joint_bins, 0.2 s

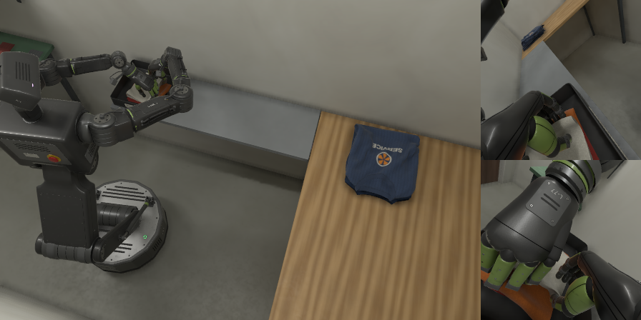R joints 73 47 -83 72 112 -58 -59, 551 -232 60, 0 0 -100, 30 95 0, 28, tips 15 25 124, 21 68 126, 4 69 125, -12 69 122, -28 71 109. L joints 73 -8 -87 57 98 -57 -45, 445 -203 57, 1 1 -100, 20 98 1, 28, tips 15 -25 124, 21 -68 125, 4 -69 125, -13 -69 122, -27 -71 109. Torso joints 397. Base. Camera -606 -785 1464, 48 6 -88, 13 -99 0

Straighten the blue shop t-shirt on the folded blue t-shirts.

127 132 130 128 129 126 125 76 128 128 128 128 128 128 128 128 128 128 128 128 128 128 128 128 122 129 121 128 128 127 75 128 128 128 128 128 128 128 128 128 128 128 128 128 128 128 128 128 128 128
